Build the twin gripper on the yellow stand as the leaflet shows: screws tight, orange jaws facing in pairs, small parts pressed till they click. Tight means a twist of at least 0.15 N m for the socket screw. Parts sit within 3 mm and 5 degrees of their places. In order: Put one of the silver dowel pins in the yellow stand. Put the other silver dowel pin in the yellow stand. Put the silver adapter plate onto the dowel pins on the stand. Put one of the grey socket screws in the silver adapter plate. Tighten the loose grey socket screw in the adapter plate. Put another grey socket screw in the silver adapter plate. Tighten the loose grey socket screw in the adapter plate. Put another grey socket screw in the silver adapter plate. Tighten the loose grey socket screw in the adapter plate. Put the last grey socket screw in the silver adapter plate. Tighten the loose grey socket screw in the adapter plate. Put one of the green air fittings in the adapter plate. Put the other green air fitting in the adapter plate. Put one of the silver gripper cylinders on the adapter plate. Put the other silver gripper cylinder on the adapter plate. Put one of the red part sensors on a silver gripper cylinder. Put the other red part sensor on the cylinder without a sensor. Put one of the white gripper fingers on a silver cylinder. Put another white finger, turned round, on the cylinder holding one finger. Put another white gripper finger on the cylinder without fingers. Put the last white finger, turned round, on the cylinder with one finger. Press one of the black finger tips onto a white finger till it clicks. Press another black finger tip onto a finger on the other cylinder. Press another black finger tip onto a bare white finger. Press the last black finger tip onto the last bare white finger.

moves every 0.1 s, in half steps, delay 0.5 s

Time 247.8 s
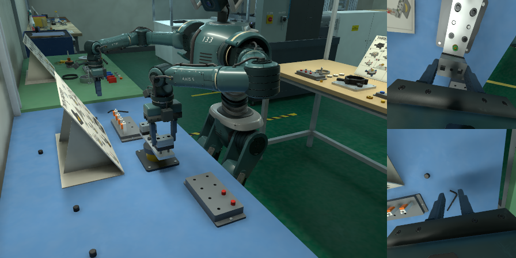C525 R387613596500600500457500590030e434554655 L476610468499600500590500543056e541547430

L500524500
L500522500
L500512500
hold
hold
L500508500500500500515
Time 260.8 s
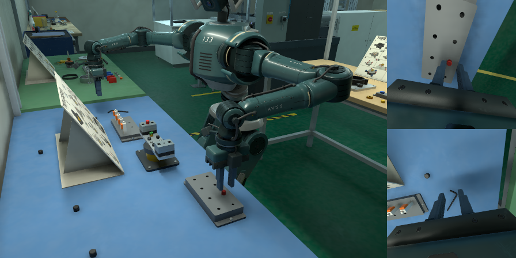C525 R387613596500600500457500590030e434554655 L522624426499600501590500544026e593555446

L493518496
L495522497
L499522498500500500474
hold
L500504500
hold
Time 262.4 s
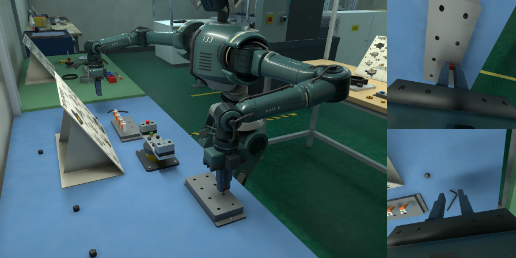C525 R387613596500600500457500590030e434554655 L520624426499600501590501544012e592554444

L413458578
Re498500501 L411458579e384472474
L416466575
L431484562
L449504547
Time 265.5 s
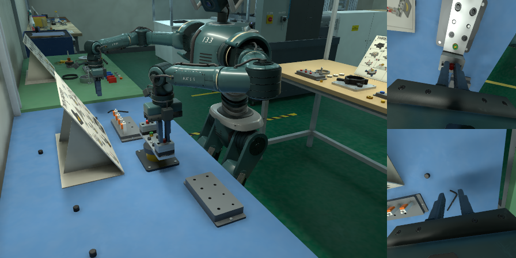C525 R387613596500600500457500590030e434554655 L476609467500600501590500544012e542548430

L500484500
L499470502500498500510
L490464516500490500500e482478503
L476464532500480500500
L457474559500464500500
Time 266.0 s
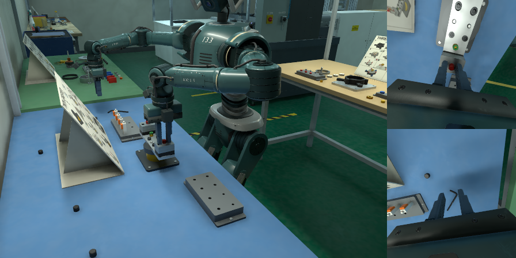C525 R387613596500600500457500590030e434554655 L476610467500600501590500544020e542549430

L441486582500450500500
L432498593500444500500
L429504597502440499500e384486545
L429504597502438499500e391484554
L429504598500438500500
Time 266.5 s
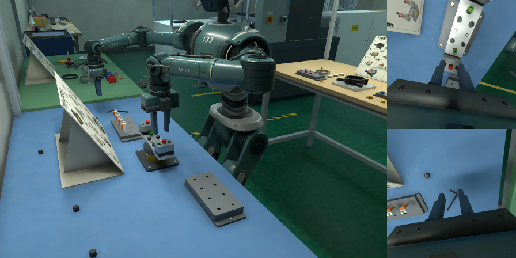C525 R387613596500600500457500590030e434554655 L473602472499600501584500554030e538545431

L429506598501440502500
L429506597501440502500
L429504597502438501500e420496582
L429504597502440501500e427494591
L432508593501442502500
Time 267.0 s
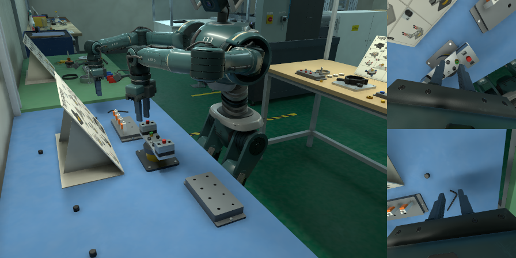C525 R387613596500600500457500590030e434554655 L454602498500600500543500590030e508541441

L437514588501444502500
L446522570501454502500
L459530550501466502500
L476536526501482502500
L492536507501494502500
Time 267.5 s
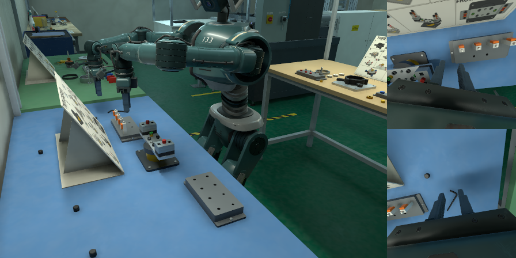C525 R387613596500600500457500590030e434554655 L435603525500600500488500599030e483540464

L498522499
hold
hold
hold
L502514501500498500500
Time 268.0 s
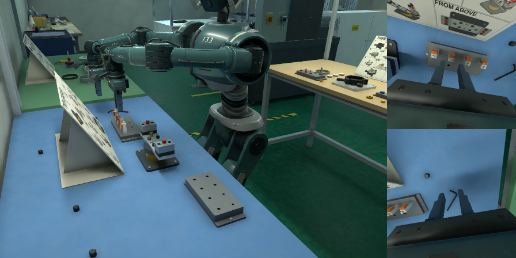C525 R387613597500600500457500590030e434554655 L424611540500600500458500591030e473545483

L505530503499496498500
L505542503e499512504
L504546501e497516505
L502540499
L500534500500500500470
L500520500
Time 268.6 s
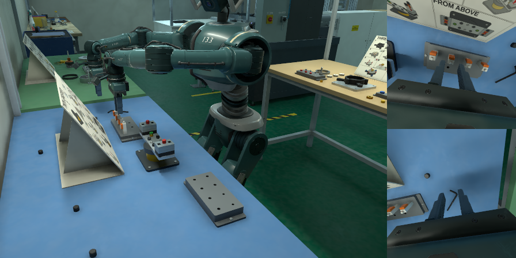C525 R387613596500600500457500590030e434554655 L424614540499600500457499590030e473547483

L500506500
hold
hold
L500494500
L500486500
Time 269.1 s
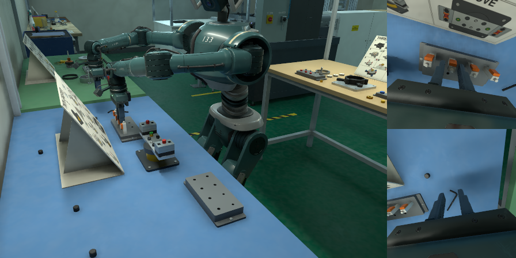C525 R387613596500600500457500590030e434554655 L425624540501600500456500590026e472552484

L500476500
L500470500
L503456497
L507444489
L523430472e520454461
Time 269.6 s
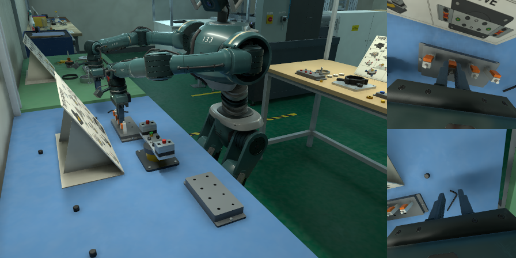C525 R387613596500600500457500590030e434554655 L425625540500600500456500590016e472552484

L541424450e533450436
L558436428500500500500e549456414
L570454412e561470404
L576466406e571480403
L576470406e579484409
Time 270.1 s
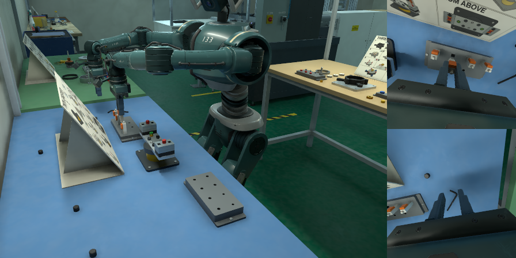C525 R387613596500600500457500590030e434554655 L426615539500600500456500590016e473547482

L576472406e588482417
L576470404
L578470404
L578472406
L576472406
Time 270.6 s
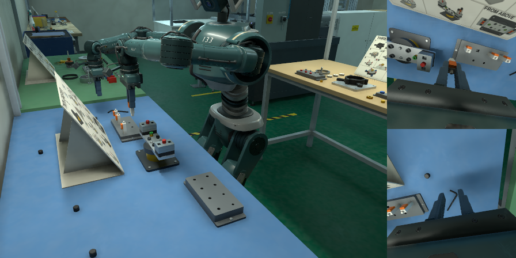C525 R387613596500600500457500590030e434554655 L444598517499600500456500590016e487537460

L576474406
L571486410500502500500e619516466
L566504420e606522479
L547532442499500498500e576526488
L530554462
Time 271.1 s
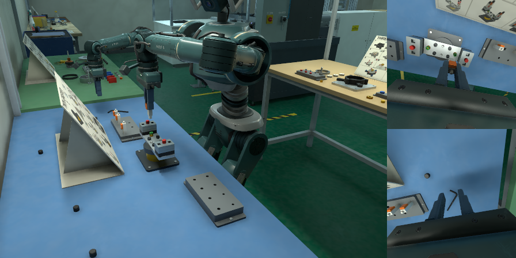C525 R387613596500600500457500590030e434554655 L462591494499600500456500590016e514535439

L513554481
L505542494
L499524498
L500508500
hold
